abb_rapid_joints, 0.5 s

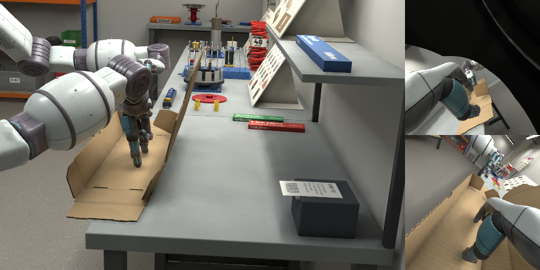R joints 68 30 -46 105 66 -75 -39, 661 2 762, 13 0 -99, 4 100 0, 55, tips 19 5 153, 20 106 154, 9 54 91. L joints 45 51 -6 82 130 -95 -86, 602 396 829, -1 -67 -74, 1 74 -67, 26, tips 21 -26 153, 22 -90 155, 8 -54 93. Torso joints 390. Base. Camera 867 -1323 1221, -3 96 -29, 100 5 4
T_ROB_R: MoveAbsJ [68.2,29.9,-46.1,105.4,66.0,-74.6,-39.2], vmax, fine, tool0;
T_ROB_R: g_MoveTo 55.3;
T_ROB_R: Set_thumb [19.4,4.5,152.7];
T_ROB_R: Set_index [20.0,106.2,153.8];
T_ROB_R: Set_middle [8.6,54.2,90.8];
T_ROB_L: MoveAbsJ [44.5,50.9,-5.7,81.7,130.4,-94.6,-86.4], vmax, fine, tool0;
T_ROB_L: g_MoveTo 26.0;
T_ROB_L: Set_thumb [21.3,-25.8,153.0];
T_ROB_L: Set_index [22.3,-89.9,154.8];
T_ROB_L: Set_middle [8.4,-54.4,92.7];
Set_torso [389.7];
Set_base [0.0,0.0,0.0];

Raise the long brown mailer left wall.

T_ROB_R: MoveAbsJ [67.5,29.8,-46.6,104.2,66.1,-74.0,-40.3], vmax, fine, tool0;
T_ROB_R: g_MoveTo 51.6;
T_ROB_R: Set_thumb [21.7,8.3,153.8];
T_ROB_R: Set_index [21.8,107.2,154.8];
T_ROB_R: Set_middle [8.6,54.2,90.9];
T_ROB_L: MoveAbsJ [44.2,48.0,-7.4,77.4,127.1,-96.0,-91.0], vmax, fine, tool0;
T_ROB_L: g_MoveTo 26.3;
T_ROB_L: Set_thumb [21.5,-26.0,153.0];
T_ROB_L: Set_index [22.3,-89.4,154.8];
T_ROB_L: Set_middle [8.6,-54.2,92.8];
Set_base [0.0,-0.2,0.0];
